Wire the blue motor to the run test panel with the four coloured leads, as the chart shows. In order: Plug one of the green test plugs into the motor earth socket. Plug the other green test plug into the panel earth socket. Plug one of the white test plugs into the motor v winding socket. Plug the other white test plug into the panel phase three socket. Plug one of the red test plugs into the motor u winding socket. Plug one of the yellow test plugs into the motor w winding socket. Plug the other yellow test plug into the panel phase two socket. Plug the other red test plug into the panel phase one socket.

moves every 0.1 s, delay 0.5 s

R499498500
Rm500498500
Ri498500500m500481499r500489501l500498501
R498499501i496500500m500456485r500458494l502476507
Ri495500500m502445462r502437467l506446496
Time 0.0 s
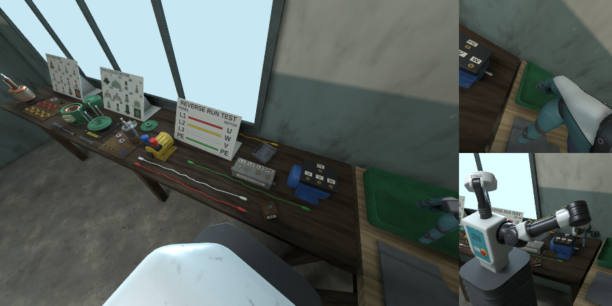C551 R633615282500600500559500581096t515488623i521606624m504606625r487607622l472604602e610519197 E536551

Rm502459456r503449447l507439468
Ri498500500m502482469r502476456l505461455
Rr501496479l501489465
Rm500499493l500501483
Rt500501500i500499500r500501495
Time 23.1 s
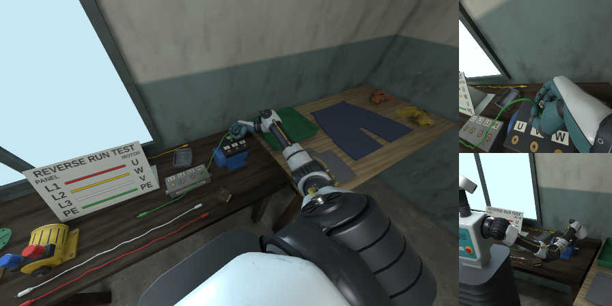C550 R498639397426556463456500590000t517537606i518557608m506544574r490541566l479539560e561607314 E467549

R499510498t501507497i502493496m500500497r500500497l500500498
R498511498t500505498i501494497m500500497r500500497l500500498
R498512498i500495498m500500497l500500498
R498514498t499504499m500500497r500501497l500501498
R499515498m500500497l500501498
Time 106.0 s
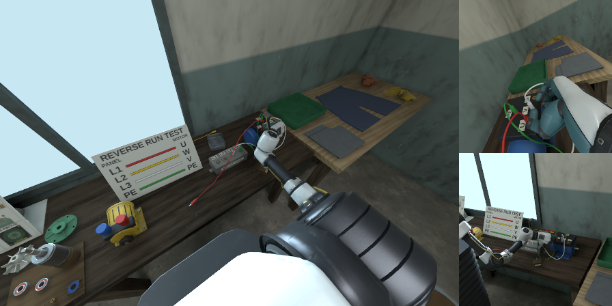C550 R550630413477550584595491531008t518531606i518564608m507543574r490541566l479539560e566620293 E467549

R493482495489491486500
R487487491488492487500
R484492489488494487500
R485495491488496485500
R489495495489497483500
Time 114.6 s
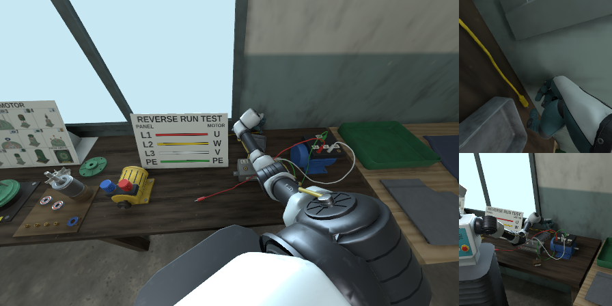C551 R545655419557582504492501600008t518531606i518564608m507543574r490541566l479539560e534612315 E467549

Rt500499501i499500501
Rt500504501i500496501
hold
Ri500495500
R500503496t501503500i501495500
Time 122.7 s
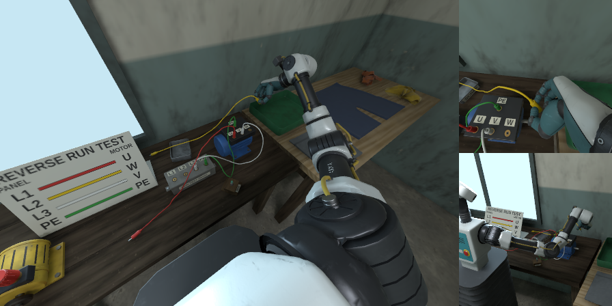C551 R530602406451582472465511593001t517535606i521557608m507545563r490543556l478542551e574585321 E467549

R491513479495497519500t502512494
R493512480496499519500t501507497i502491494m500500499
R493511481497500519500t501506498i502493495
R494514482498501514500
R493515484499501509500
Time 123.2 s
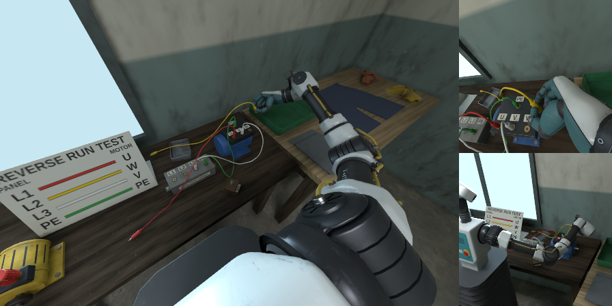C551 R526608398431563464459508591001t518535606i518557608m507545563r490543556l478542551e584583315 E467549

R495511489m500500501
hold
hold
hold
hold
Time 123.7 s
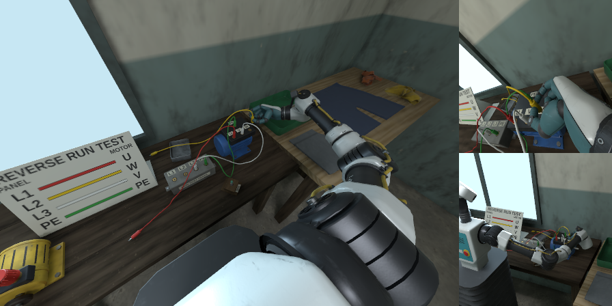C551 R523615389417540461458501591002t518534607i519557608m507545562r490543556l478542551e589584309 E467549

hold
R498497498
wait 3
R499501499499500503500
R499503499498500504500
R499505499
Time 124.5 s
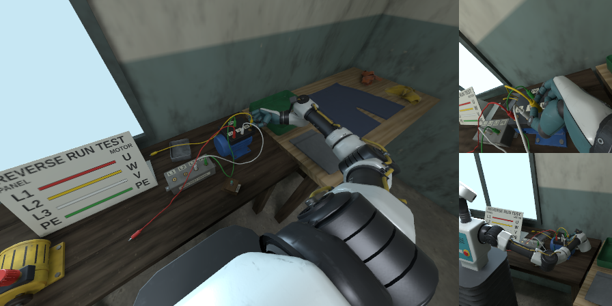C551 R522617388416538461458500591002t518534607i520557607m507546563r490543556l478542551e590585307 E467549

R500504499
R500504498
R500503498
R499504499
R499505499500500501500
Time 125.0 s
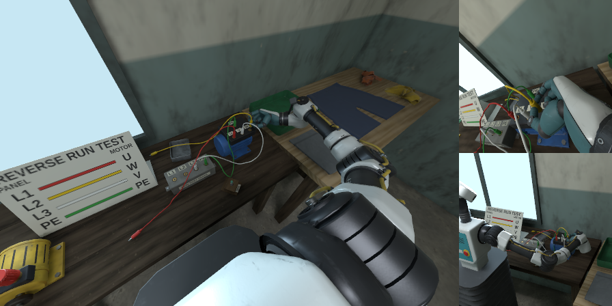C551 R521618388415534460458500591002t518534607i520557607m507546563r490543556l478542551e588587308 E467549

hold
Rt500509496i501491495
Rt500507497i500493496
Rt500509496i501491495
Rt501510495i502490494
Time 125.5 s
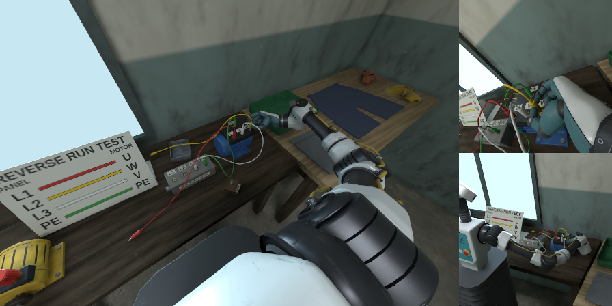C551 R521620388415534460458500591002t519534607i520557607m507546563r490543556l478542551e587589308 E467549

R500501498501500497500t502516491i503485490r500500501
R500503497503500494500t501514492i501486491r499500500
R500506496503500493500t501512494i501488492
R500509496502500495500t501515492i501485490
R501512496t502517491i503483488
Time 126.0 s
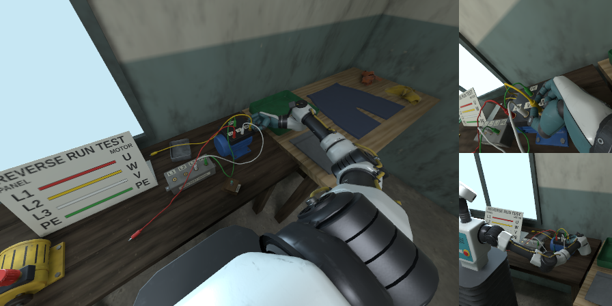C551 R522621388415533460458500591002t518535607i519557608m507546563r490543556l478542551e587590308 E467549

R502513496t502518490i504481486
R502513496t502520489i504478484
R502514496t502522485i505477483
R503514495
hold
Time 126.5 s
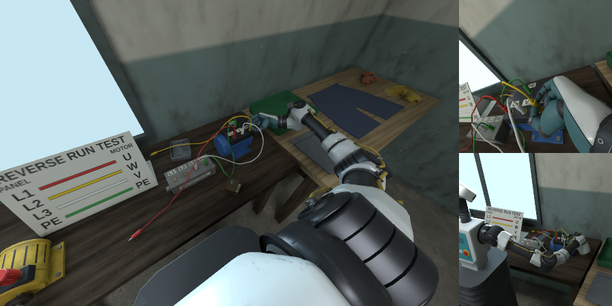C551 R522624387417541461458500591001t518536606i519558608m507546563r489543556l478542551e588589307 E467549

R503510497t500511495i502486493
R501504500t500499501i501499500
R500501501t499497501i500501500
R499500502t499495500i499503499
R499497501t499496500
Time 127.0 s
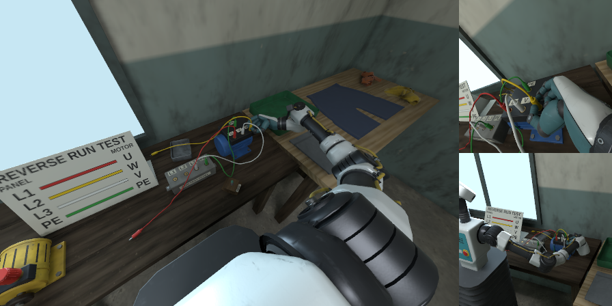C551 R522625388417541462457498590000t521538604i519559608m507546563r489543556l478542551e588590308 E467549

R499492501i500502500
R499490500t500500501
Ri499501500m500500502r500499501l500499501
Rt499500501i499501500m500499504r500499502
R499498498
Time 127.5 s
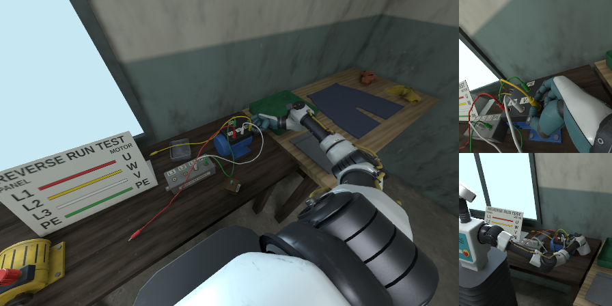C551 R522625388418541461457499590004t521534605i520562608m506545562r489543556l478542551e587590307 E467549

Rt499499500r500500502l501500501
R500498499l501500501
R505494502r500499502l501500502
R511490506m500500501r500500502
R518484510500500499500t499499500m500499504r500498503l500500503
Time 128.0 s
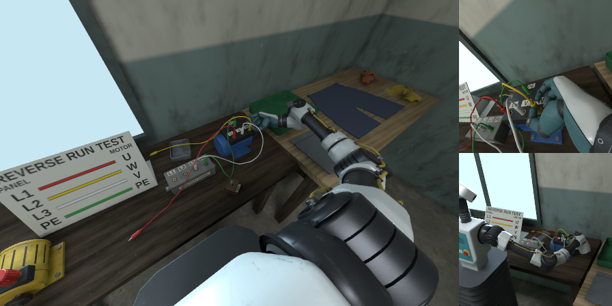C551 R522623388417541461458500591007t520532606i519564608m507545566r490542557l478541552e588588307 E467549

R524478514500501498500i499500500m500499505r500498503l500500503
R529472519500502494500m500499505r500499504l500500503
R530469523501504491500t499499501m499500504r500500504
R526469525501506487500r500500502l500500502
R520473526501508485500r500500502
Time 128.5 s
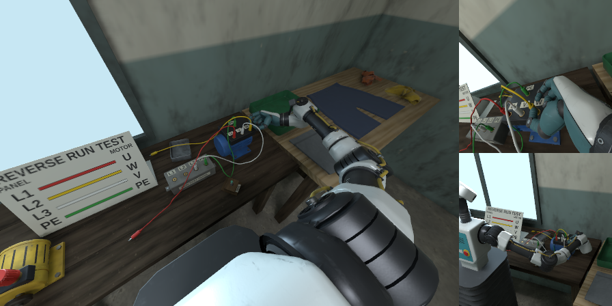C551 R525620390417541461458500591007t519532606i519564608m507544568r490542560l478541554e588587309 E467549

R516477524500510483500
R517479523500511483500l501499501
R517478521501511484500
R515478520501511485500
R510479515502509487500
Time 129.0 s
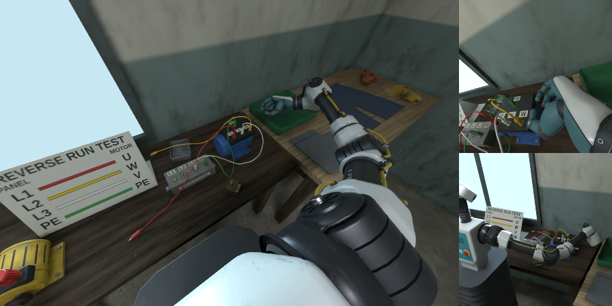C551 R538608401422552467464505593008t518531606i518564608m506543574r490540565l478541558e587581313 E467549

R506481511502508490500
R502488505
hold
hold
hold
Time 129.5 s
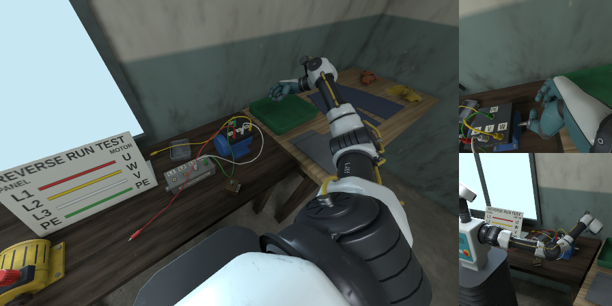C551 R547599413433572480483512598008t518530607i518564608m506543574r490540566l479540559e582578318 E467549

hold
hold
hold
R500499497
hold
hold
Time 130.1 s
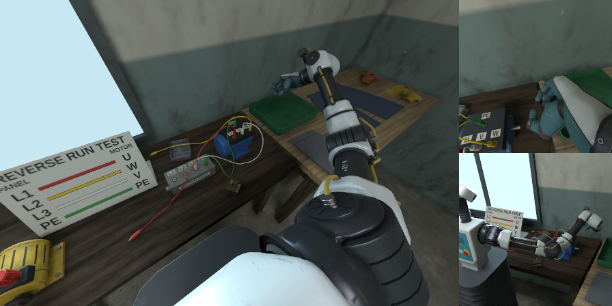C551 R548596415437576484489511599008t518530607i518564608m506543574r490540566l479540559e580578320 E467549

hold
R499498498
B499502506
B498505517
B497509531
B495512543
B494516554
B493518563
B492520571
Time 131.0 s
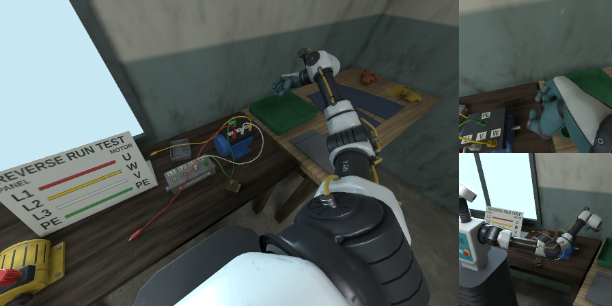C551 R548596415437576484489511599008t518530607i518564608m506543574r490540566l479540559e579578320 E467549

B491522577
B490523579
B490523581
B490523580
B491522576
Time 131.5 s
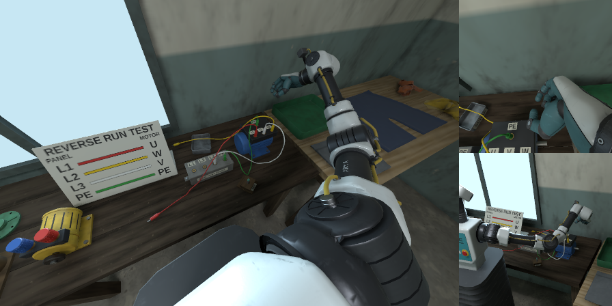C551 R548596415437576484489511599008t518530607i518564608m506543574r490540566l479540559e577578321 E467549

B492520571
B493518564
B494515554
B495513544
B496509532
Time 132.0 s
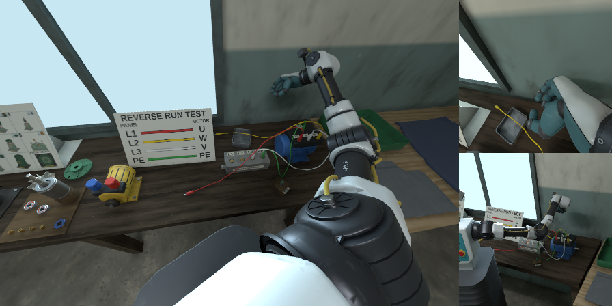C551 R548596415437576484489511599008t518530607i518564608m506543574r490540566l479540559e578578321 E467549

B498505519
hold
hold
hold
hold
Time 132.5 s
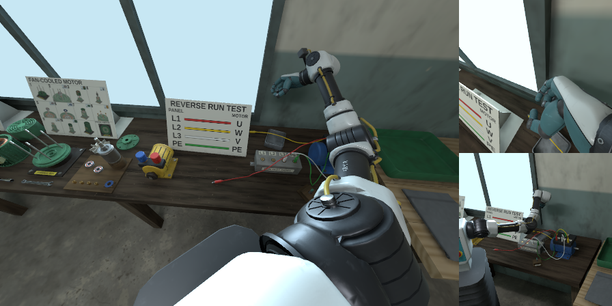C551 R548596415437576484489511599008t518530607i518564608m506543574r490540566l479540559e580578320 E467549

hold
hold
hold
hold
R501510500501501498500
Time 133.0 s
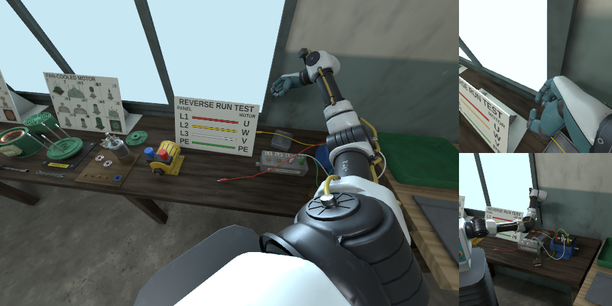C551 R548596415437576484489511599008t518530607i518564608m506543574r490540566l479540559e580578319 E467549

R502523501502502496500
R503539502503502493500
R504546502504502490500
R503551501503503488500
R503551500503504487500
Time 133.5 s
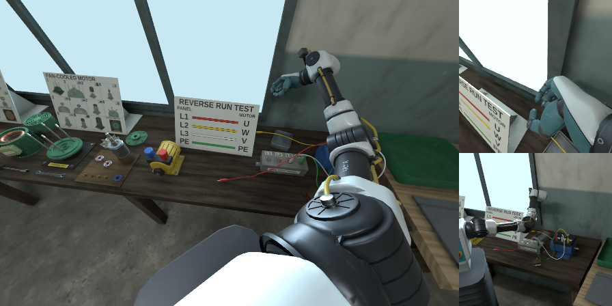C551 R548596415437576484489511599008t518530607i518564608m506543574r490540566l479540559e581578320 E467549

R504552501503506488500
R505551504504507490500
R504552505505507493500
R502550505505505495500
R498542503504503497500
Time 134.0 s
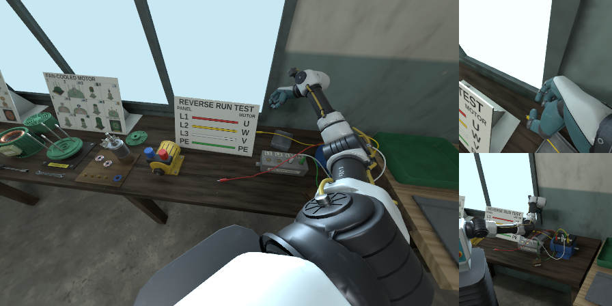C551 R550615417447584490493508599008t518530607i518564608m506543574r490540566l479540559e580585317 E467549

R494529501502502498500
R494514499
R497504498
hold
hold
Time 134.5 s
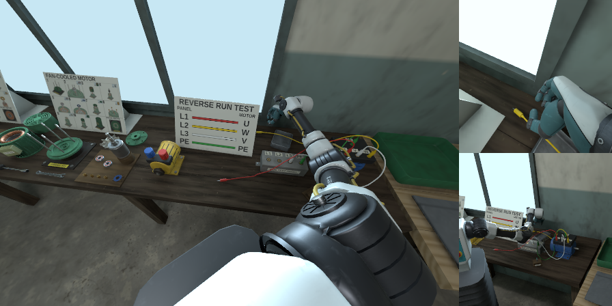C551 R553643420460591500504502600008t518530607i518564608m506543574r490540566l479540559e571599314 E467549

hold
hold
R500497499
hold
R500497499
hold
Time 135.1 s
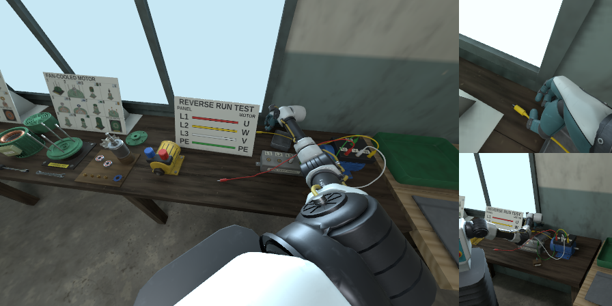C551 R551650420461592502506500600008t518530607i518564608m506543574r490540566l479540559e569601314 E467549

hold
R491507496501505503500
R483517494501509505500
R480523493501508505500
R485518496501505503500
R491514497
R495510498
R498506498
R500503498
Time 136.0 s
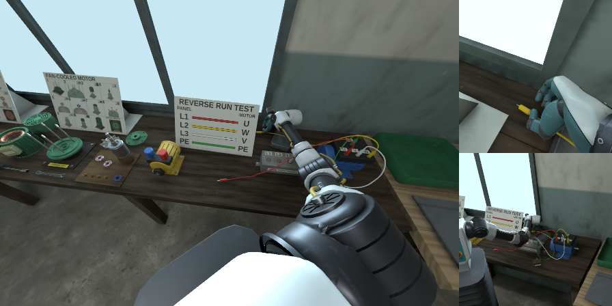C551 R546655419457590506514500599008t518530607i518564608m506543574r490540566l479540559e567605311 E467549

hold
hold
hold
Rt500505500i501495500
R499498499
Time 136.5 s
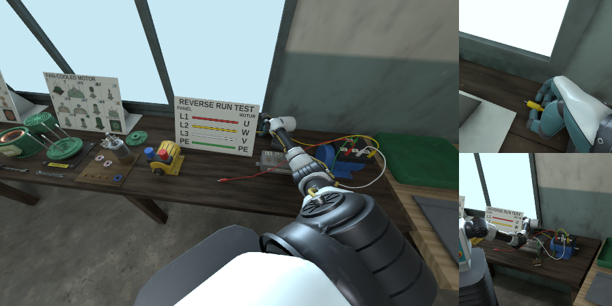C551 R544660419456589507516500599008t518530607i518564608m506543574r490540566l479540559e564608310 E467549

Ri501494500
Rt500499499i500499499
Rt501504497i501494496m500500499r500500499
Rt501510494i502488493m501500497r500500497l500500498
Rt502515492i503485491
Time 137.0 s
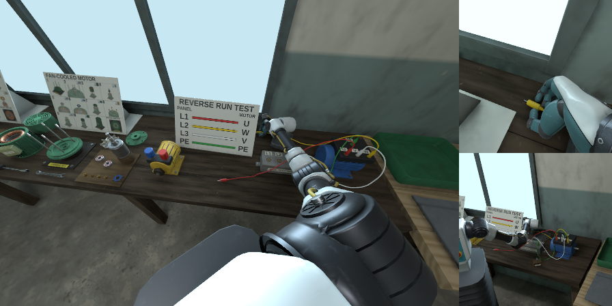C551 R544661419456589507516500599004t518533607i518561608m506543574r490540566l479540559e564608310 E467549

Rm500500497r500500497l501500497
Ri503486492m500500497r500500497l501501498
Rt501514492m500500497l501501498
Rt501515492m500500497r500500497l500500498
Ri503485492m500500497l500500498
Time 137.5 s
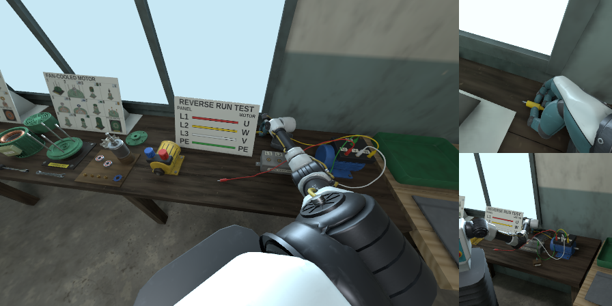C551 R544661419456589507516500599001t518534606i519558607m506543572r490540565l478540558e563608311 E467549

hold
Rt501514493i503486492m500500497r500501497l500501498
R499500498t501512494i503488493l500501498
R499502498t500511495i502489494m500501498r500501497l500501498
R499504498t501510495i500490494r500501498l500501498
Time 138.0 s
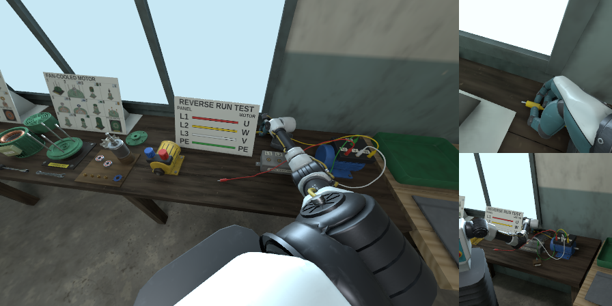C551 R544661419456589507516500599001t518535606i518558608m507544567r490540561l479540555e563608311 E467549

R500504499t501509495m500501499
Rt501508496i501491495r500501499
Ri502492496r500501499
hold
Rt501507497
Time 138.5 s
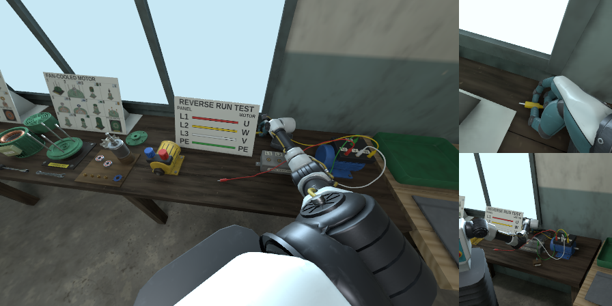C551 R544662419456589507515500599001t517535606i519557609m507544564r490541557l478542551e563608311 E467549

hold
R500500498t501511495i501489494l501499501
R501498498t501516492i502485491
R504491499t502516491
R507482499500500499500
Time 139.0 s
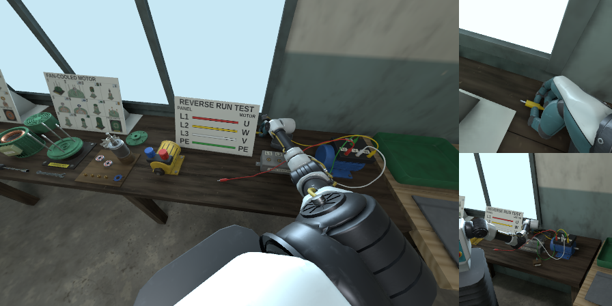C551 R544662420456589507516499599001t518535606i519557608m507545563r490542556l478542551e563608311 E467549

R509466500501499497500i503485490l500501500
R509452499502498495500
R507442499504497492500
R505440499505496488500
R502439499505496486500
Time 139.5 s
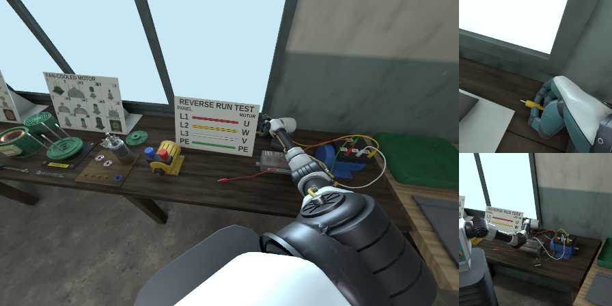C551 R545661419456590507515500599001t517535606i518557608m507545563r490543556l479541551e563608311 E467549

R500440498506497484500
R500442495507498483500
R500448490507499482500
R501457485505499481500
R501468479503500480500
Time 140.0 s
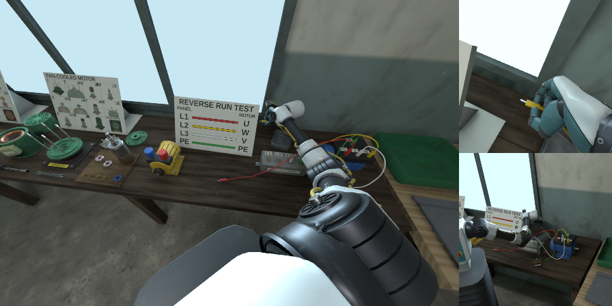C551 R549635420470595511510492599001t518535606i519557609m507545563r490543556l478542551e575600310 E467549

R502483473501500480500
R503496468499500480500
R504507464496500480500
R506516460493501481500
R507523457492501481500
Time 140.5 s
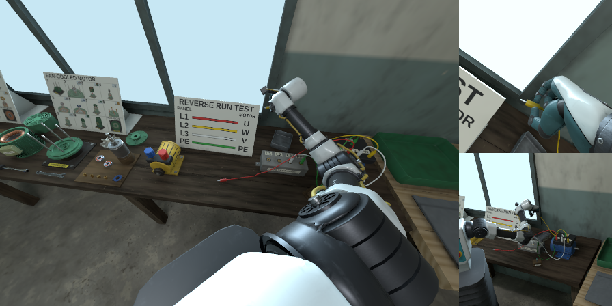C551 R551613415500598520504480598001t518535606i519557609m507545563r490543556l478542551e580595310 E467549

R509527455491500481500
R510527455492500481500
R510524455493499481500
R509520457495498481500
R507515461497497480500
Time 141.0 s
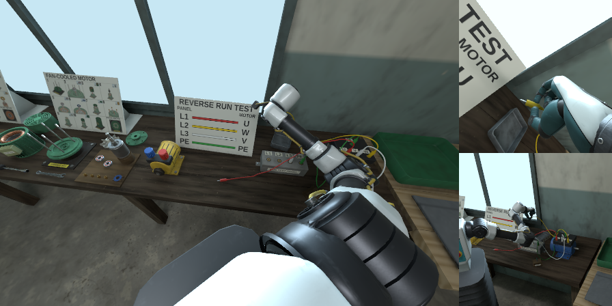C551 R555617398532594514499486599001t518535606i519557609m507545563r490543556l478542551e585597303 E467549

R505510466499497480500
R502505470501497480500
R499501475502496480500
R497499477502497480500
R495499478502498480500
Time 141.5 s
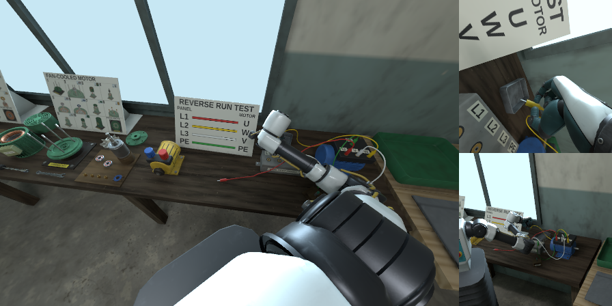C551 R560627379557582507494496600000t518535606i519557609m507545563r490543556l478542551e587603294 E467549

R494502477501499479500
R494508478500499482500
R495515483499500487500
R496515490500500492500
R498509496
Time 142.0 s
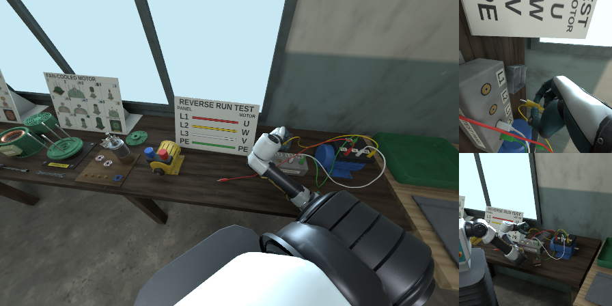C551 R562628365582556512487497599000t518535606i519557609m507545563r490543556l478542551e573622276 E467549

hold
hold
hold
hold
hold
